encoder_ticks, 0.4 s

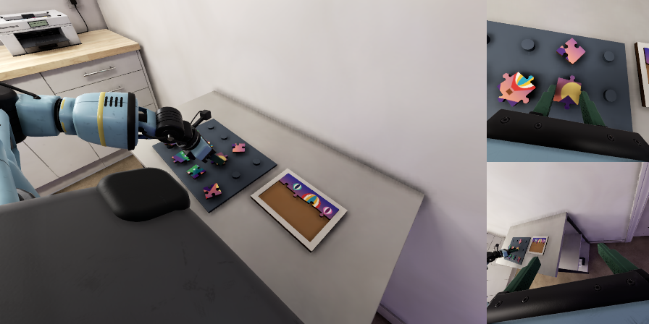R joints 43 65 42 131 106 -100 -147, 360 -377 356, 62 46 -63, 31 -89 -34, 110. L joints 107 93 -104 117 -113 38 22, 460 466 35, 55 -11 -83, -19 -98 0, 46. Torso joints 413. Base. Head 44 45. Camera 169 57 502, 51 49 -71, 70 -72 0
2532,2791,2531,3535,3252,911,370,110,3270,3103,870,3375,761,2476,2303,46,413,0,0,2048,2549,2559

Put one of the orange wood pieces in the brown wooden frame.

2532,2790,2531,3535,3252,910,370,110,3275,3108,880,3380,772,2489,2295,39,413,0,0,2048,2549,2559
